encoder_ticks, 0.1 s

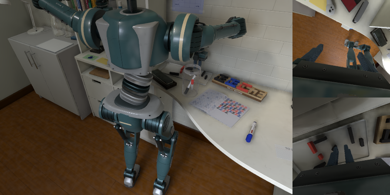R joints 84 35 -115 82 85 -60 66, 512 -213 64, 5 -2 -100, -27 -96 1, 19. L joints -1 112 14 128 -65 87 -140, 313 337 355, 0 0 -100, 0 -100 0, 110. Torso joints 416. Base. Camera -684 -364 756, 71 33 -63, 38 -92 -5
3007,2447,740,2984,3017,1361,2796,19,2042,3322,2209,3499,1313,3035,451,110,416,0,0,2048

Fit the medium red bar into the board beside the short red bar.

2986,2343,759,2889,3054,1345,2779,19,2042,3321,2208,3499,1312,3035,451,110,416,0,0,2048
